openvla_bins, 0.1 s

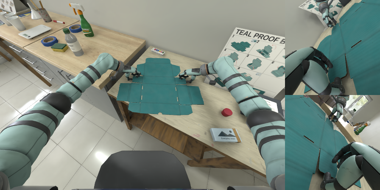R 259 -91 653, -21 48 85, -91 -42 2, 15, tips 14 19 92, 14 57 91, 5 37 62. L -49 -106 663, 22 49 84, -94 33 5, 16, tips 14 -19 92, 14 -57 91, 5 -37 62. Base. Head 0 48. Camera 502, 0 -56 -83

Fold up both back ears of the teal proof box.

127 126 125 128 128 128 39 128 128 127 128 128 128 128 128 128 130 127 125 128 128 128 3 128 128 128 128 128 128 128 128 128 128 128 128 128 128
